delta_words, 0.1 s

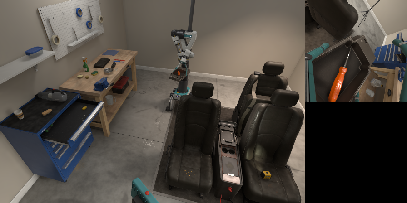R 348 1107 2086, -37 74 -56, -93 -34 16, 175, tips 0 -102 194, 108 63 182, -98 61 189. Base. Camera 1748, 0 60 80, 100 0 0

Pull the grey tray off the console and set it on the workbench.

R right 2 up 8 away 12 tipaway 0t500520506i500500500m519480511 B488438462
